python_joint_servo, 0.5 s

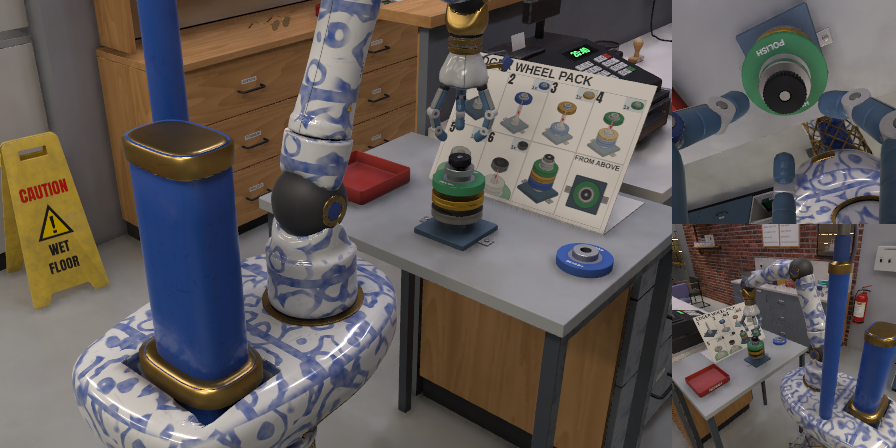R joints 3 14 7 98 -2 68 149, 488 21 213, 0 0 -100, -82 -58 0, 57, tips 0 -36 147, 32 18 146, -32 18 147. Torso joints 571. Base. Camera -687 -736 726, 66 60 -45, 67 -74 -2
arm.servo_j([0.050, 0.240, 0.119, 1.710, -0.030, 1.195, 2.605])
arm.gripper.move(0.057)
arm.move_thumb(0.000, -0.036, 0.147)
arm.move_index(0.032, 0.018, 0.146)
arm.move_middle(-0.032, 0.018, 0.147)
torso.move(0.571)
base.move(0.000, 0.000, 0.000)

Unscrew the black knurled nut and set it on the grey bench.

arm.servo_j([0.049, 0.290, 0.108, 1.792, -0.036, 1.062, 2.598])
arm.gripper.move(0.055)
arm.move_thumb(0.000, -0.035, 0.146)
arm.move_index(0.031, 0.018, 0.146)
arm.move_middle(-0.031, 0.017, 0.146)
